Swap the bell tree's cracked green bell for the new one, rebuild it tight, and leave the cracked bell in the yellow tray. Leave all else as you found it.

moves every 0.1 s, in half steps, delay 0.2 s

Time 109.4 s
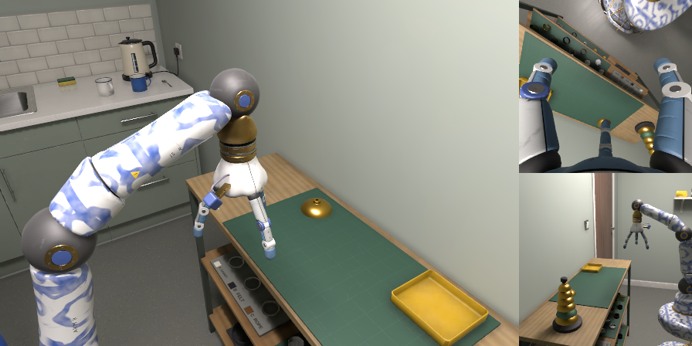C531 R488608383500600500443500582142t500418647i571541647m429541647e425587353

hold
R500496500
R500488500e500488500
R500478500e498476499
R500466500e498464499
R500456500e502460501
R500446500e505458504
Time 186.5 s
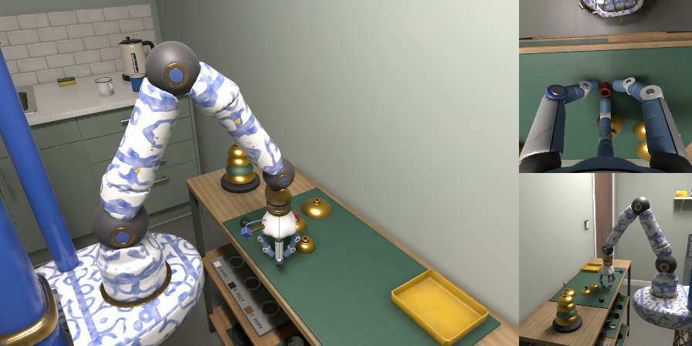C531 R508671431500600500506500600027t500478646i518511646m481511646e459545418

R495392514500498500500
R492398531500494500500
R486418559502484501500
R479434583500478503500
R474444597499474502500
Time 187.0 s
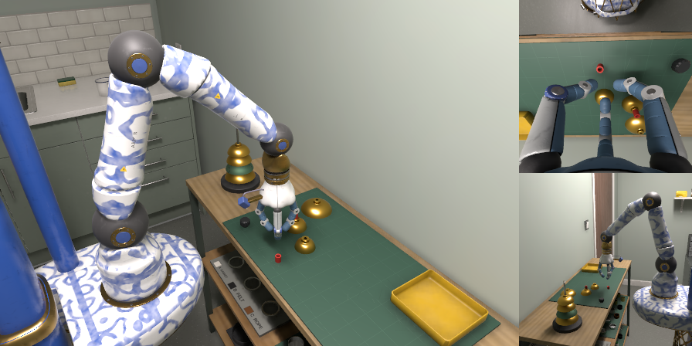C531 R506647438501600500501500600028t500478646i519511646m481511646e444539414

R471448600500474500500
R472450599502474501500
R474448600502474501500
R473450602502474501500
R471450600502474501500
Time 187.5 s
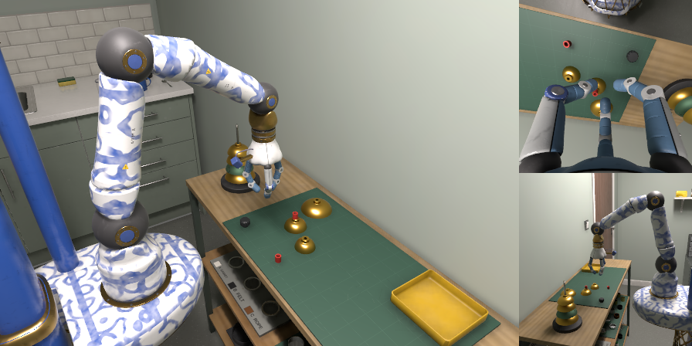C531 R499633463500600500478500597028t500478646i519511646m481511646e440538417

R472450599502474501500
R474448600502474501500
R473450602500474500500
R472454603500472500500
R472462603502472501500
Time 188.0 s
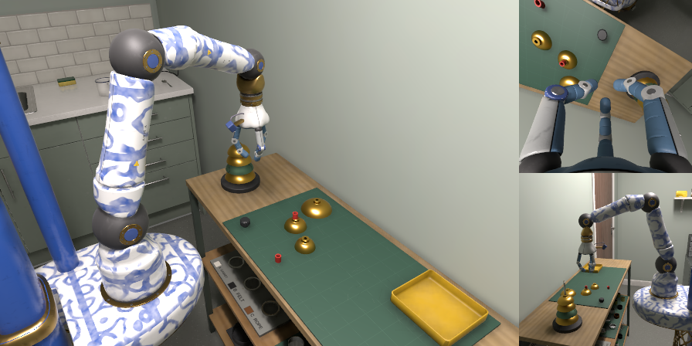C531 R492621486500600500458500591028t500478646i519511646m481511646e443540423

R473470604502474501500
R471482608502476501500
R469490611503478500500
R470498612503476500500
R473500604501476498500
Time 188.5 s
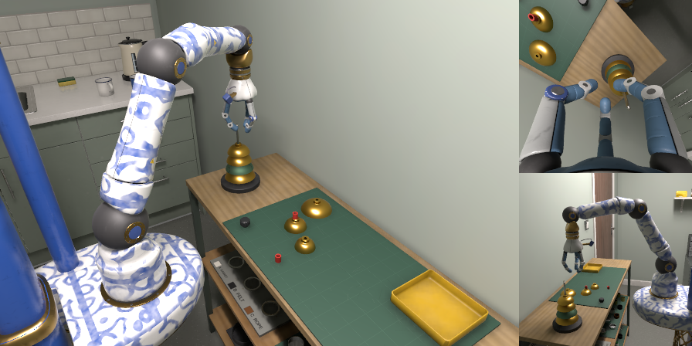C531 R484613514500600499438500578028t500478646i519511646m481511646e450547439

R483504567
R491502526
hold
hold
hold
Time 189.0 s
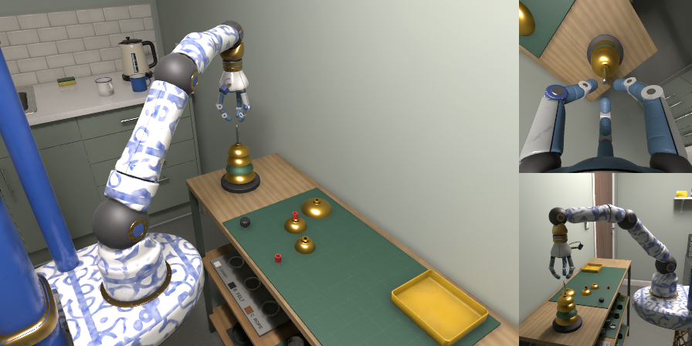C531 R479613531500600499428501570028t500478646i519511646m481511646e453558455

hold
R503528500500498500500
R502556501
R500570500
R500568500
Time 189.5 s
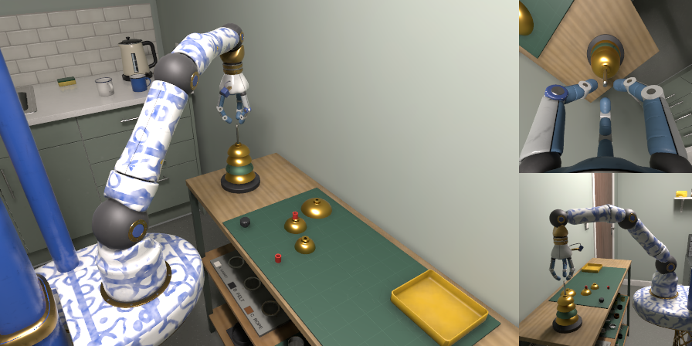C531 R480617531500600500428500569028t500478646i519511646m481511646e453558455

R501568498
R501566498
R498550499
R500528500
R500512500
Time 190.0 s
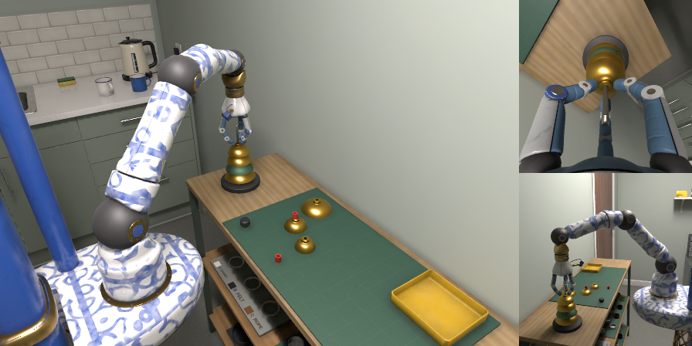C531 R480634531500600499428501569028t500478646i519511646m481511646e454559455

hold
Rm499501501
Ri501500501
Rt500502501i499499501m501500501
R500500500t500504501i497498501m504498501
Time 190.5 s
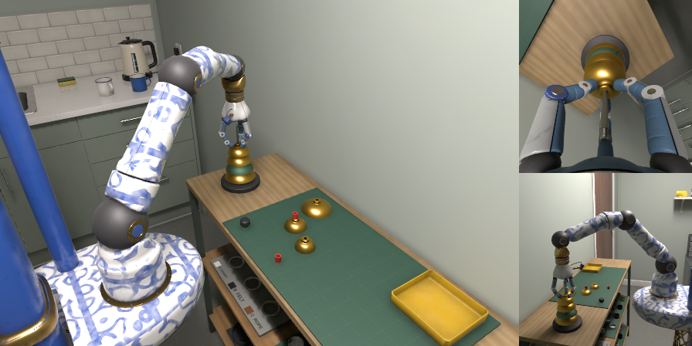C531 R480636531500600500428500569028t500478646i519511646m481511646e455559455

R500498500t500505500m504498500
Rt500499500i495497500m505497500
Rt500498499i495497499m506497499
Ri495497500m505497500
Ri495497500m501499500
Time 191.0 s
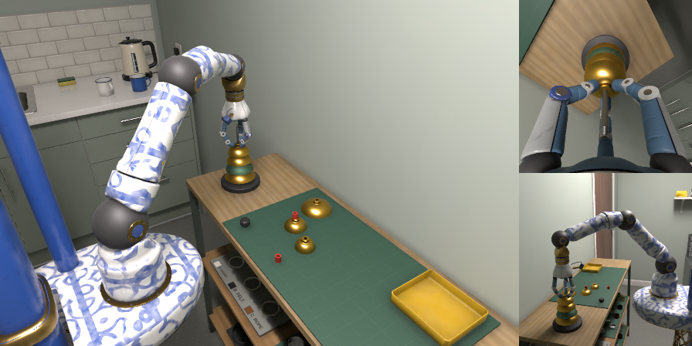C531 R480636531500600500428500569022t500480647i516509647m484509647e455559455

Rt500504499i496498498m505498498
R501502498t500508497i491495494m510495494
Rt500512495i486493491m515492491
hold
hold
R501496498t500509496
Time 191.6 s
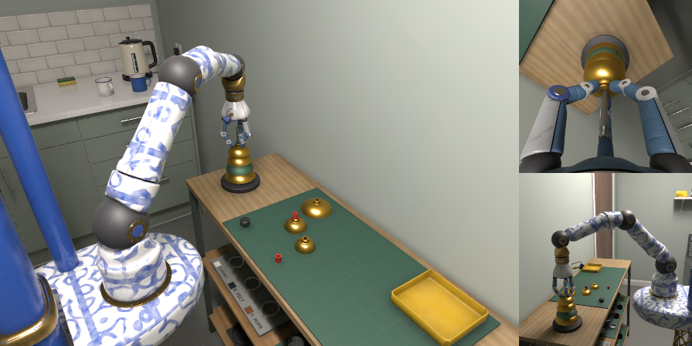C531 R480636531500600500428500569017t500482646i513507646m486508646e455559455

R500490500
R500482500
R500476500
R500482500
R501490498
hold
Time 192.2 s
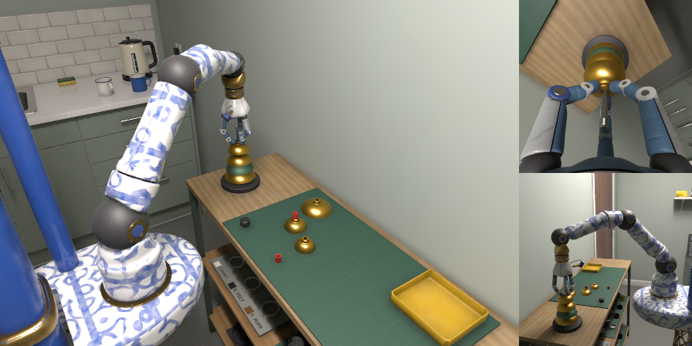C531 R480633531500600500428500569017t500482646i513507646m486508646e454559455

hold
R500456500
R500414500
R501392498
R502400494500502500500
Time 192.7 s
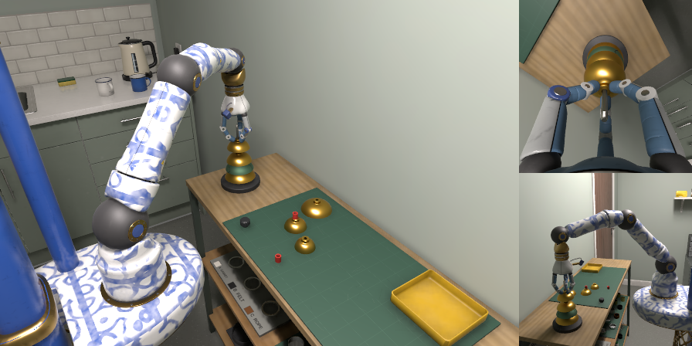C531 R480629531500600500428500569017t500482646i513507646m487508646e454559455

R510426465500508500500
R521454431500512500500
R529480402499516502500
R532498392499518502500
R530518391499520502500
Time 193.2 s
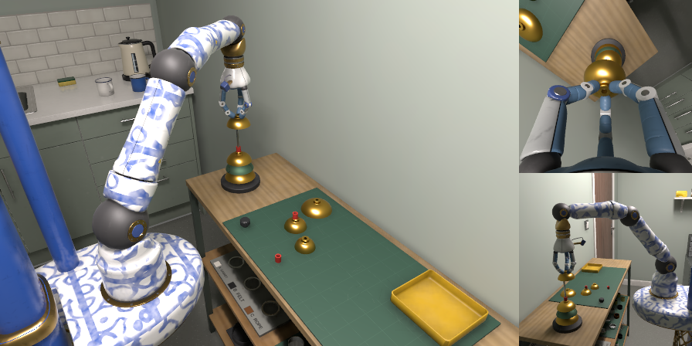C531 R483608522500600501432500574017t500482646i513507646m486508646e451551444

R528534394500520500500
R528550401498522499500t500510496i488494494
R526562410497524500500
R524572413497522500500
R524574416500520500500
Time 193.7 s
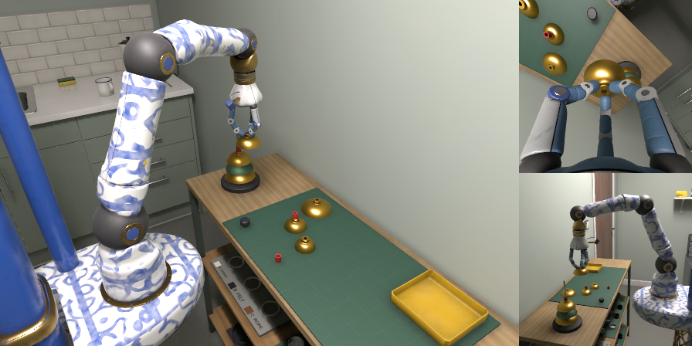C531 R490614497500600501445499584017t500482646i513507646m486508646e446542429

R524574416500520500500
R524576416500522500500
R523576418498522499500
R521576417498520499500
R522574419497522500500
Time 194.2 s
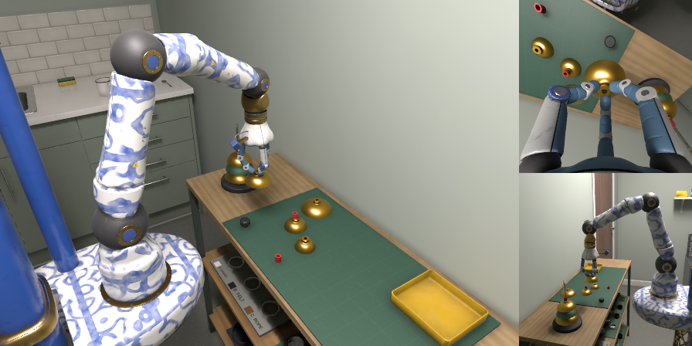C531 R496634475500600501463499593017t500482646i513507646m487508646e444540421

R521576424500522500500
R515586442500516500500
R510594460
R504572481
R501538496t500508497i491495496m510493495
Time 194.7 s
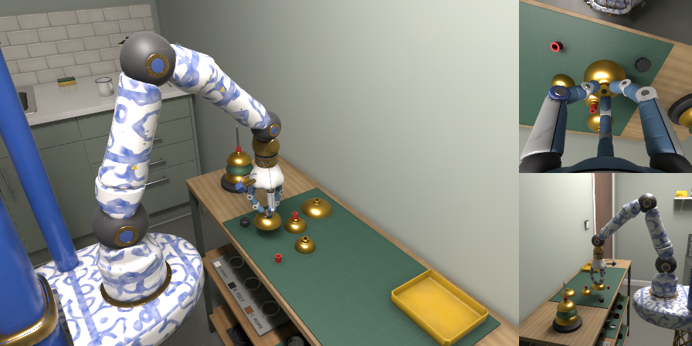C531 R502658455499600500481500598017t500482646i513507646m487508646e453543421

R500512500t500503499i497498499m503498499
Rt500499500i501500500m499500500
R500500500t500499500i501501500m499501500
Rt500498500i501501500m498501500
Rt500498500i502501500m498501500
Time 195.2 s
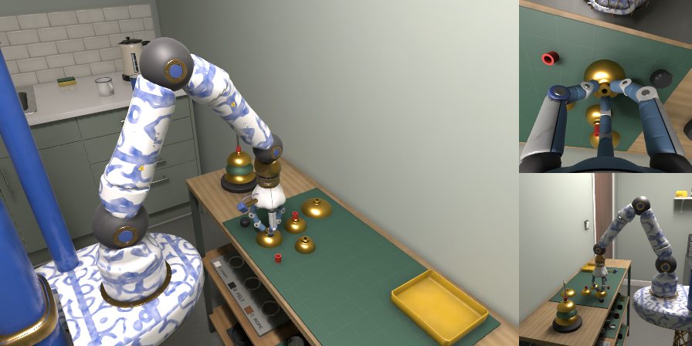C531 R502666453500600500481500598020t500480646i515508647m485509647e456544423

Rt500497499i502501499
Rt500499500
Rt500501500
Rm499501499
Rt500500501i502501501m497501500
R500496500
R500494500
Rt500499500i501501500
